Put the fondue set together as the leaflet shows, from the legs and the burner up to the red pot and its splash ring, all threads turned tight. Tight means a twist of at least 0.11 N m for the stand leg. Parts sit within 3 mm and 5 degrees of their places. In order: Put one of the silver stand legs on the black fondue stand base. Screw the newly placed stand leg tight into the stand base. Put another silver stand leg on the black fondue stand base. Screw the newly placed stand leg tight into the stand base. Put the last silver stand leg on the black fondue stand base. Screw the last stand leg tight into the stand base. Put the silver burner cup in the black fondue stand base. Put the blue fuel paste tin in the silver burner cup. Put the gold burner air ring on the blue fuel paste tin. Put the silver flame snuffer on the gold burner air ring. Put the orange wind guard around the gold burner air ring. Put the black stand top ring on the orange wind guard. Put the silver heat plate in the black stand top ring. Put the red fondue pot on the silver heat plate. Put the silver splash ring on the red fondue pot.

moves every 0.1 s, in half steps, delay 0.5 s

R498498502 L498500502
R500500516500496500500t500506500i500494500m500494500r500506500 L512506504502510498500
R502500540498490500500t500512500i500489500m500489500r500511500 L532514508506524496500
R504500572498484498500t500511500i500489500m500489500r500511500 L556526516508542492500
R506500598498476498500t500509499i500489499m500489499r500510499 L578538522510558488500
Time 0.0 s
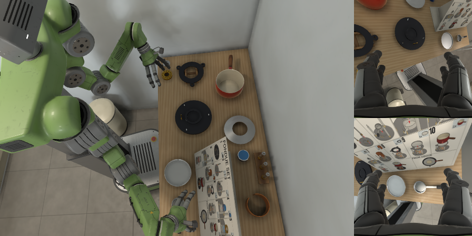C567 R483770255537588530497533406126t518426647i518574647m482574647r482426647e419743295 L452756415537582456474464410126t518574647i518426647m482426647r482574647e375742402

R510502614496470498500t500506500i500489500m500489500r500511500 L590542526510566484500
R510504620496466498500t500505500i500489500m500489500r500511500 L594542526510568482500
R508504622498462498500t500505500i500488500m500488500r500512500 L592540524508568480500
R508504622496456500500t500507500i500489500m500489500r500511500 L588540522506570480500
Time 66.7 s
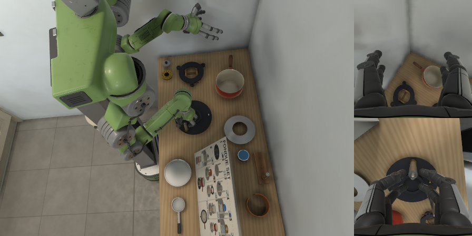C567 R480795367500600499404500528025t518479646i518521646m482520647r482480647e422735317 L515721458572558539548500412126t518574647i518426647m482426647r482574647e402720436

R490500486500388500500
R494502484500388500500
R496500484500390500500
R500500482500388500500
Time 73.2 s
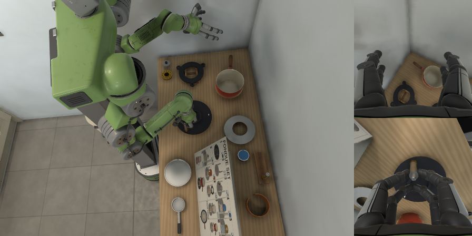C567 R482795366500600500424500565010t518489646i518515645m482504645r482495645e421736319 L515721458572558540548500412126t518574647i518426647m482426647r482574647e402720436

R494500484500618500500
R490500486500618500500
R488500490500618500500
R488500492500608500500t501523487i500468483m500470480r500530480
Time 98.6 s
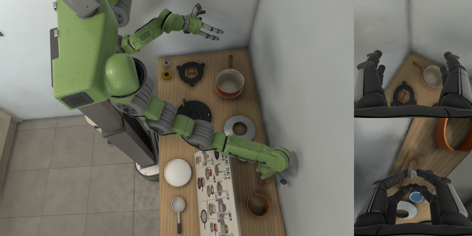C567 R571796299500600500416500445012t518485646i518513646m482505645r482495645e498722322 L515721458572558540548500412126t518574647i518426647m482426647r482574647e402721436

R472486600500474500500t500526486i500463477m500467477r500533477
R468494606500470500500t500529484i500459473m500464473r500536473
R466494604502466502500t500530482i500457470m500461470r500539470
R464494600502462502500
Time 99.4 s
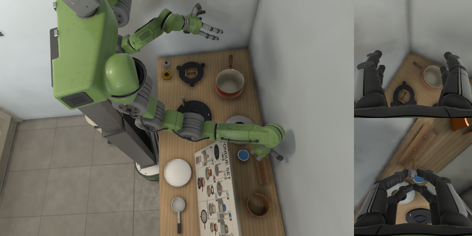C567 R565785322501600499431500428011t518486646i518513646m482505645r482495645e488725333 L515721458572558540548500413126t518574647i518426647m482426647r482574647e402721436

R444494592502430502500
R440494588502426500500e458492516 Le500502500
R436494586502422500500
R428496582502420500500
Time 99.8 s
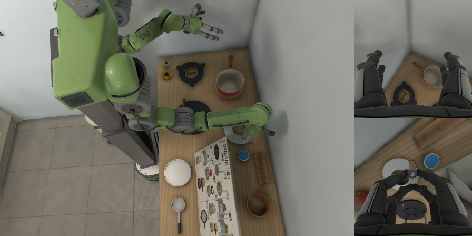C567 R556784343500600499458500409010t518487646i518513646m482504645r482495645e479727340 L515721458572558540548500413126t518574647i518426647m482426647r482574647e402721436

R420502574500424502500
R412506558500432502500
R406512540502442500500
R404518514502460500500
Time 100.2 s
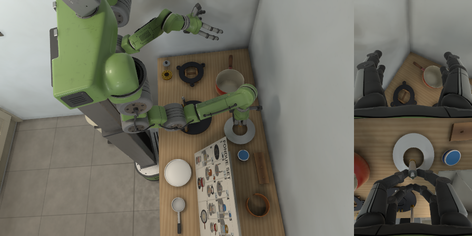C567 R544783364500600500509500400010t518487646i518513646m482504645r482495645e470727345 L515721458572558540548500412126t518574647i518426647m482426647r482574647e403721436

R408522492502478502500
R428520482502490502500
R452514484
R476506490
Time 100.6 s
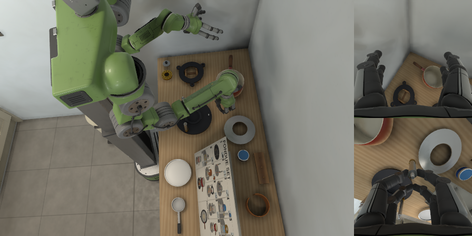C567 R527783380500600499561499421010t518487646i518513646m482504645r482495645e459727345 L515721458572558539548500412126t518574647i518426647m482426647r482574647e403721436

hold
hold
hold
hold
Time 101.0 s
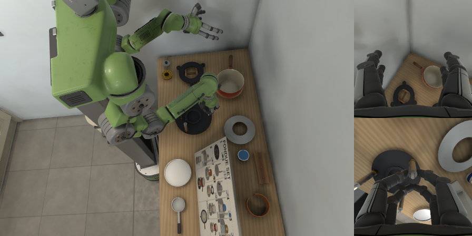C567 R509788380500600500576500435010t518487646i518513646m482504645r482495645e444728337 L515721458572558539548500412126t518574647i518426647m482426647r482574647e403721436

hold
R500500498
hold
hold
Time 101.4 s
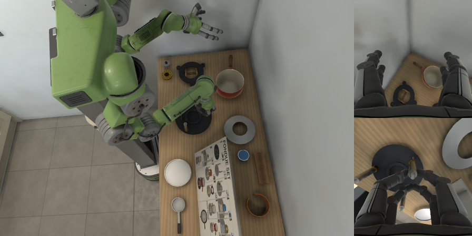C567 R506789379500600500576500435010t518487646i518513646m482504645r482495645e442728335 L515721458572558539548500412126t518574647i518426647m482426647r482574647e403721436

hold
R500502500
R502504502
R504506504
R506508504
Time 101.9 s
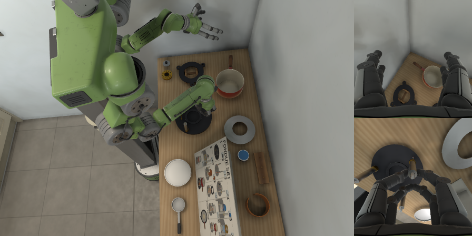C567 R506789378500600500576500435010t518487646i518513646m482504645r482495645e442728336 L515721458572558539548500412126t518574647i518426647m482426647r482574647e403721436

R504508504
R504508504
R504508504
R502508502
R500510500
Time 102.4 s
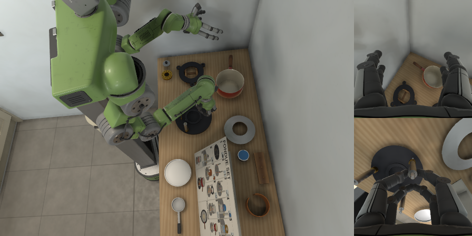C567 R507790379500600500576500435010t518487646i518513646m482504645r482495645e443728336 L515721458572558539548500412126t518574647i518426647m482426647r482574647e403721436

R500510500
R498508500
R498508500
R498508500
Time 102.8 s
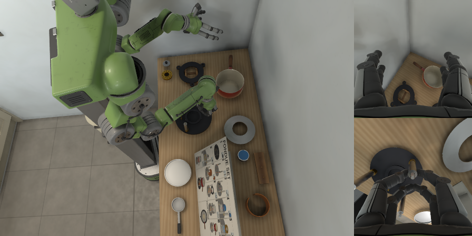C567 R508792380500600500576500435010t518487646i518513646m482504645r482495645e444729337 L515721458572558539548500412126t518574647i518426647m482426647r482574647e403721436

R498506500
R500498500
R500498500
hold
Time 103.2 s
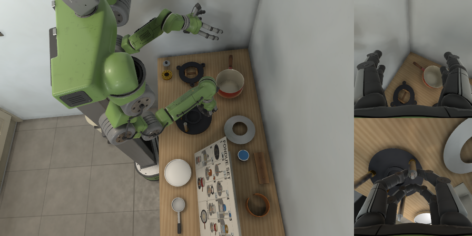C567 R508794380500600500576500435010t518487646i518513646m482504645r482495645e444730337 L515721458572558539548500412126t518574647i518426647m482426647r482574647e403721436

hold
hold
hold
R494500506500548500500
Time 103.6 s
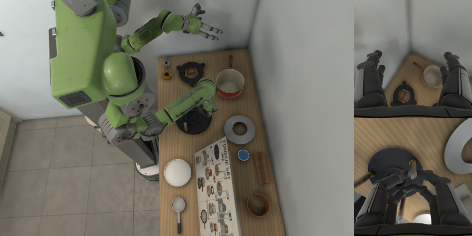C567 R508795380500600500576500435010t518487646i518513646m482504645r482495645e444730337 L515720458572558539548500412126t518574647i518426647m482426647r482574647e403721436

R492500514500598500500
R494500518500616500500
R498500518500618500500
R502500518500620500500
R508500518500620500500
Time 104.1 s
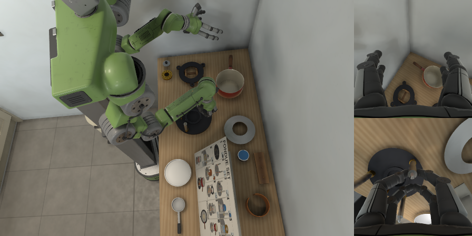C567 R508795380500600500576500435010t518487646i518513646m482504645r482495645e444730337 L515721458572558539548500412126t518574647i518426647m482426647r482574647e403721436

R512500514500618500500
R516500512500618500500
R518500508500620500500
R520500504500620500500
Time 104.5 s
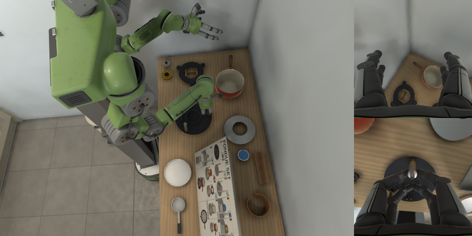C567 R506795384500600500508500400010t518486646i518513646m482504645r482495645e445733337 L515720458572558539548500412126t518574647i518426647m482426647r482574647e403721436

R522500498500620500500
R520500494500618500500
R520500488500618500500
R518500484500620500500
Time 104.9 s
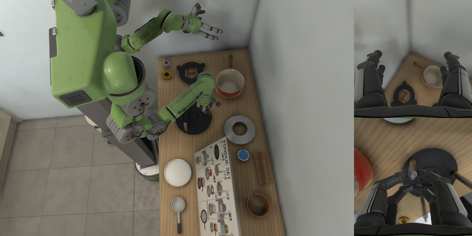C567 R507795388500600500428500431010t518487646i518513646m482504645r482495645e448735339 L515721458572558539548500412126t518574647i518426647m482426647r482574647e403721436

R514500480498620500500
R510500478498618500500
R506500476498618500500
R502500474500618500500
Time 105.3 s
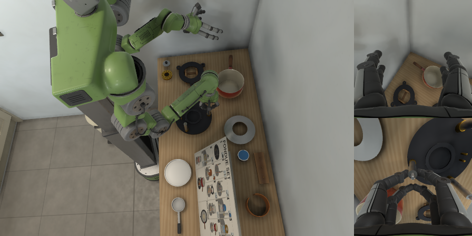C567 R511795389499600501401499513010t518487646i518513646m482504645r482495645e451738342 L515721458572558539548500412126t518574647i518426647m482426647r482574647e403721436

R496500474500618500500
R492500476498618500500
R488500478498618502500
R484500480500620502500
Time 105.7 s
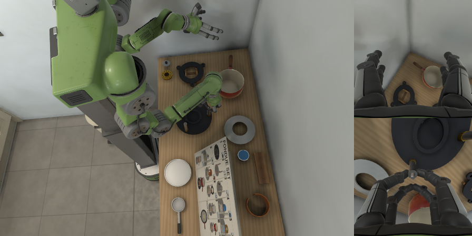C567 R515795387500600501447499585010t518487646i518513646m482504645r482495645e452739342 L515721458572558539548500412126t518574647i518426647m482426647r482574647e403721436

R480500484500620500500
R480500488500610500500t500523488i500465479m500469479r500531479
R484500494500568502500t500508497i500487495m500488495r500512495
R492500498500524502500t500499500i500500501m500501500r500499500
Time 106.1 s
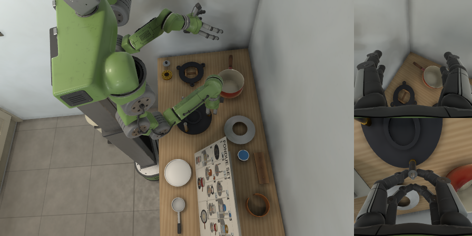C567 R516795382501600501533499595010t518487646i518513646m482504645r482495645e450741341 L515721458572558539548500412126t518574647i518426647m482426647r482574647e403721436

Rt500499500i500501500
Rt500498499i500501499m500501499r500499499
Rt500498499i500501499m500501499r500499499
Rt500494500i500504499m500507500r500493500
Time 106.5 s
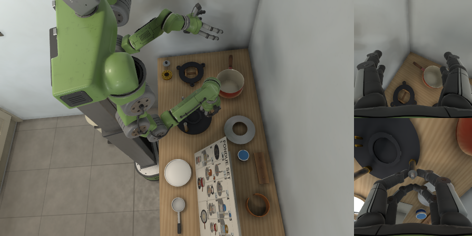C567 R513795379501600500593499536010t518487646i518513646m482504645r482495645e447743339 L515721458572558539548500412126t518574647i518426647m482426647r482574647e403721436

Ri500505500m500512501r500488501
Rt501497501m500511501
Ri500502500r500493501
R500500500500492500500m500504501
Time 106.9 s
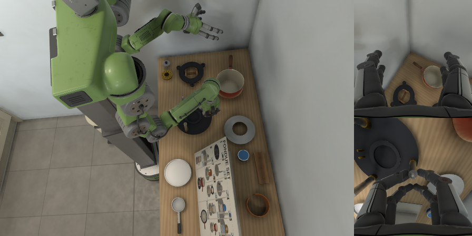C567 R512795379500600500597500526016t518485646i518516647m482507646r482493646e447743339 L515721458572558539548500412126t518574647i518426647m482426647r482574647e403721436

R506500502500452500500i500499500r500498500
R512498504500410500500
R514498508500390500500
R512498512500384498500
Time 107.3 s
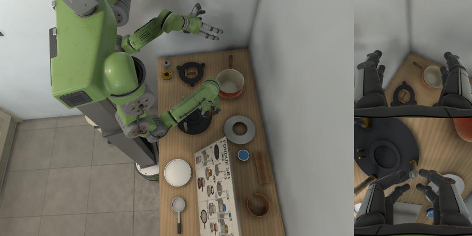C567 R512795379500600500597500526025t518479646i518521647m482517646r482483646e447743339 L515721458572558539548500412126t518574647i518426647m482426647r482574647e403721436

R508498516500384498500
R504500516500384500500
R502498518500384500500
R498498518500384500500
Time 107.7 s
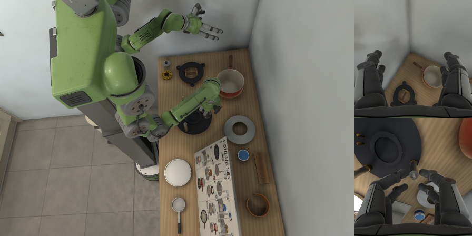C567 R513795380500600500582500557025t519479646i518521647m482520647r482480647e448742340 L515721458572558539548500412126t518574647i518426647m482426647r482574647e403721436

R492500516500384500500
R490500514500384500500
R486498512500384500500
R484498510502384500500
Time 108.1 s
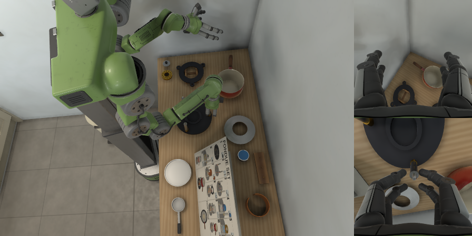C567 R515795383500600500510500600025t519479646i518520647m482520647r482480647e451741341 L515721458572558539548500412126t518574647i518426647m482426647r482574647e403721436

R482500506502384500500
R482500502500384500500
R480498498500384500500
R482498494500384500500
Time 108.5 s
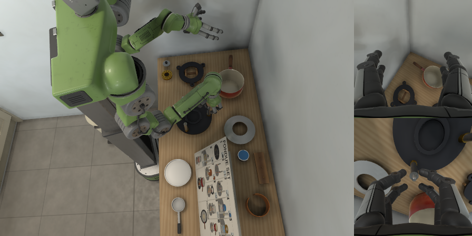C567 R514795387500600500430500572025t519479646i518520647m482520647r482480647e452739342 L515721458572558539548500412126t518574647i518426647m482426647r482574647e403721436

R482500490500384500500
R484500488500384500500
R488498486500384500500
R492498482500384500500
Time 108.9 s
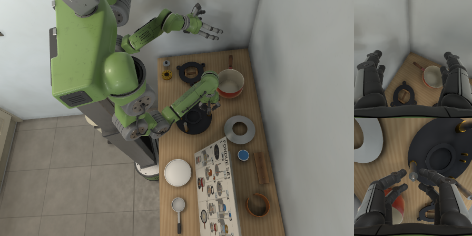C567 R511795388500600500400500493025t519479646i518520647m482520647r482480647e450738341 L515721458572558539548500412126t518574647i518426647m482426647r482574647e403721436

R496500482502384500500
R500500482500384500500
R502500482500384500500
R506500482500384500500
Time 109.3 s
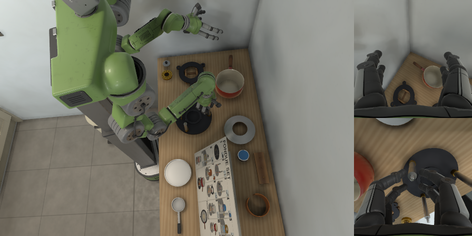C567 R507795386500600500441499420025t519479646i518520647m482520647r482480647e447736339 L515721458572558539548500412126t518574647i518426647m482426647r482574647e403721436

R510498484500384500500
R512498488500392500500t500502500i500497500m500496499r500503500
R508500494500432500500t500504500i500495500m500494499r500505500
R502500498t500504500i500495500m500494500
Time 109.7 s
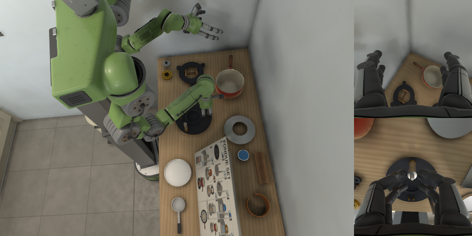C567 R506795383500600500523500403025t519479646i518520647m482520647r482480647e445734337 L515721458572558539548500412126t518574647i518426647m482426647r482574647e403721436

Rt500504500i500495500m500496500r500505500
Rt500504500i500495500m500496500r500505500
R498500500500500500500t500504500i500499500m500495500r500505500
Rt500499500r500505500
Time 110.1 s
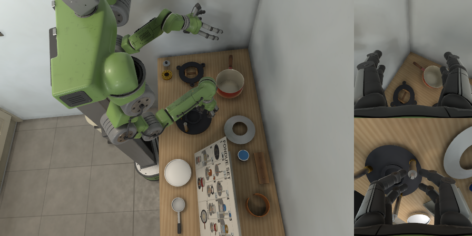C567 R509795379500600500591500458023t519480646i518519647m482519647r482481647e445731337 L515721458572558539548500412126t518574647i518426647m482426647r482574647e403721436

Ri500500499m500495500r500505500
Rm500495500r500505500
Rm500495500r500505500
Rt500506498i500491497m500493497r500507497
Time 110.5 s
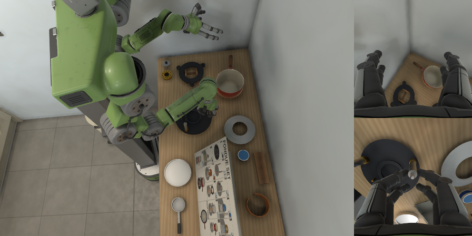C567 R509795379500600500593500462015t519484646i518515647m482514646r482486647e445731337 L515721458572558539548500412126t518574647i518426647m482426647r482574647e403721436

Rt500518492i500474488m500477486r500523486
Rt500527485i500461476m500464473r500536473
Rt500529483i500458472m500462470r500538470
Rt500529483i500458471r500538470
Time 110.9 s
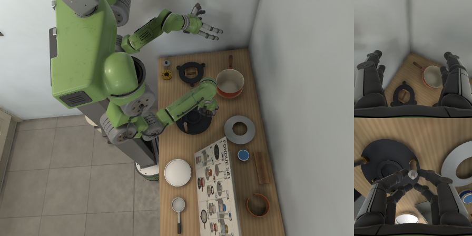C567 R509795379500600500593500462017t519483647i518516647m482508647r482492647e445731337 L515721458572558539548500412126t518574647i518426647m482426647r482574647e403721436

Rr500538471
Ri500459472
hold
hold
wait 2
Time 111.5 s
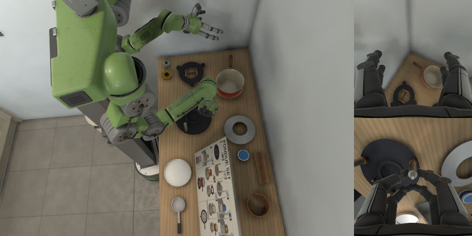C567 R509795379500600500593500462011t519487645i518513646m482504645r482495645e445731337 L515721458572558539548500412126t518574647i518426647m482426647r482574647e403721436

R500496502
Re500486500 Le500502500
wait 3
R492496504500548500500
R488496510500596500500
R488496514500614498500
R492496516500618498500
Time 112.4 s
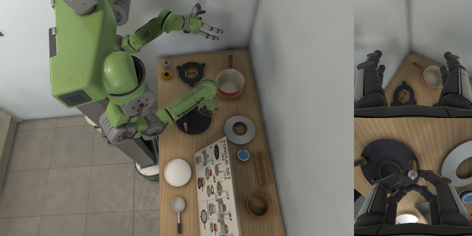C567 R509795379500600499593500462011t519487645i518513646m482505645r482495645e445729337 L515721458572558539548500412126t518574647i518426647m482426647r482574647e403721436

R496496518502618498500
R500496518502616498500
R504496518500616500500
R510496516500618500500
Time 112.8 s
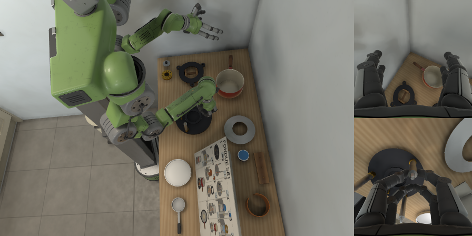C567 R507795381499600499567500425011t519487645i518513646m482505645r482495645e444730337 L515721458572558539548500412126t518574647i518426647m482426647r482574647e403721436

R514496514500618498500
R516496510500618498500
R518496506500616500500
R520496502500616500500
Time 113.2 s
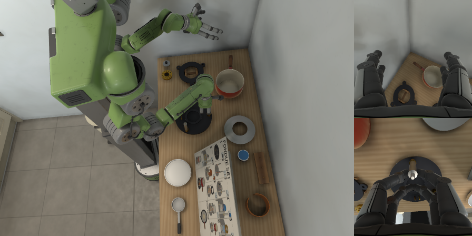C567 R506795385500600500486500401011t519487645i518513646m482505645r482495645e445733337 L515721458572558539548500412126t518574647i518426647m482426647r482574647e403721436

R520496498498616498500
R520496492498618498500
R518496488498618500500
R516496484500618500500
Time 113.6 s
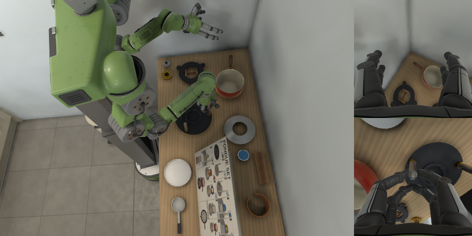C567 R508795388499600500415500448011t518487645i518513646m482505645r482495645e448735340 L515721458572558539548500412126t518574647i518426647m482426647r482574647e403721436

R512496480498618500500
R508496478498616500500t500528484i500458471
R504496478498616500500
R500496476498616500500
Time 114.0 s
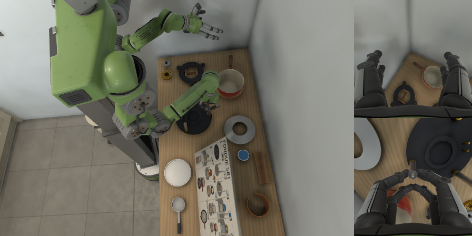C567 R512795389500600501405499531011t518487645i518513646m482505645r482495645e451737342 L515721458572558539548500412126t518574647i518426647m482426647r482574647e403721436

R496496476500618500500
R492496478500618500500
R488496480500616502500
R484496482500616502500
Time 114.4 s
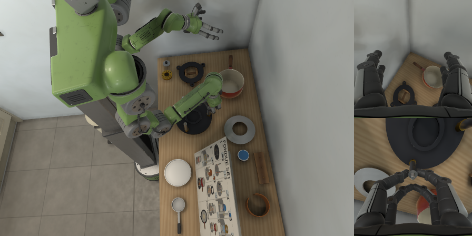C567 R515795386500600501463499593011t518487645i518513646m482505645r482495645e452739342 L515721458572558539548500412126t518574647i518426647m482426647r482574647e403721436

R482496486498616500500
R480496492498610500500t500522489i500466480m500470480r500530480
R486496496500568502500t500508497i500487495m500489495r500511495
R494496498502524502500t500499500i500500501m500501500r500499500
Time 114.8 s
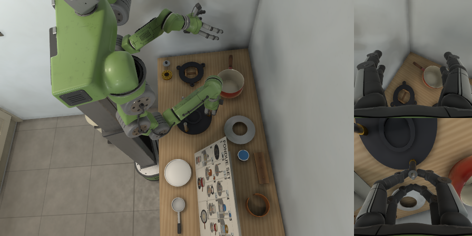C567 R515795382501600501548499588011t518487645i518513646m482505645r482495645e450741341 L515721458572558539548500412126t518574647i518426647m482426647r482574647e403721436

Rt500499500i500501500
R496498500500500500500t500499499i500501499m500501499r500499499
Rt500498500i500501499m500501500r500499500
R498500498t500494500i500505499m500507500r500493500
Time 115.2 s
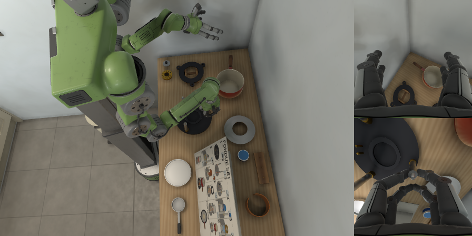C567 R512795379501600499596499527011t518487645i518514646m482505645r482495645e447742339 L515721458572558539548500412126t518574647i518426647m482426647r482574647e403721436

Ri500505500m500512501r500489501
Rt500497501r500489501
Rt500500501i500501500m500508501
R500500500500492500500
